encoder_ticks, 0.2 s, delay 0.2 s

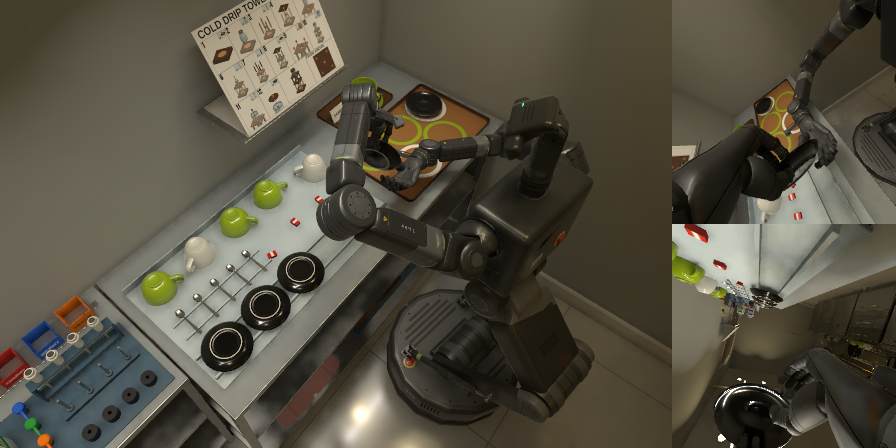R joints 51 32 -67 104 -20 37 -76, 396 87 223, 13 68 73, -43 70 -57, 31, tips 15 24 124, 21 70 126, 4 70 126, -13 70 121, -27 73 110. L joints -37 138 66 100 140 -69 -29, 409 125 344, -2 12 -99, -19 97 12, 0, tips 18 -42 122, 22 -58 125, 2 -53 122, -10 -43 56, -22 -42 51. Torso joints 246. Base. Camera -204 837 1284, 43 -39 -81, -67 -74 0
2632,2415,1289,3232,1823,2472,1182,31,15,24,124,21,70,126,4,70,126,-13,70,121,-27,73,110,1631,3613,2803,3182,3638,1259,1715,0,18,-42,122,22,-58,125,2,-53,122,-10,-43,56,-22,-42,51,246,0,0,2048

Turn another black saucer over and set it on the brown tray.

2657,2393,1284,3229,1819,2455,1202,15,15,32,124,21,60,126,4,60,126,-13,63,122,-27,65,109,1631,3613,2803,3182,3639,1258,1716,0,19,-67,110,21,-42,119,5,-42,116,-11,-43,56,-21,-41,52,246,0,0,2048
